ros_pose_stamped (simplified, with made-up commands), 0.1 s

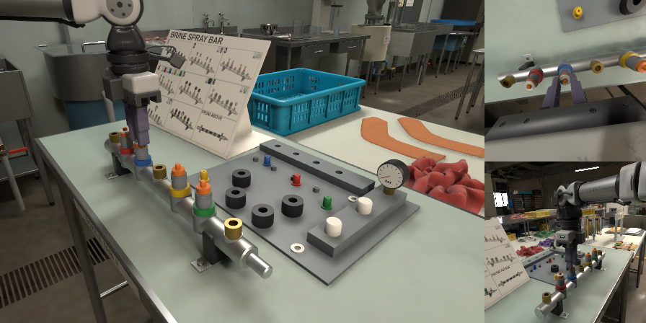R 580 170 120, -1 0 -100, -13 -99 0, 20. Base. Camera 262 -335 351, 70 56 -45, 63 -78 1
pose: {position: {x: 0.5798, y: 0.1701, z: 0.1201}, orientation: {x: -0.998, y: 0.067, z: 0.004, w: 0.001}}
gripper: {position: 0.0199}
base: {forward: 0.0000, left: 0.0000, turn_left: 0.000}

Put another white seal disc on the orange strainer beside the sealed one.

pose: {position: {x: 0.5799, y: 0.1702, z: 0.1201}, orientation: {x: -0.998, y: 0.067, z: 0.004, w: 0.001}}
gripper: {position: 0.0349}
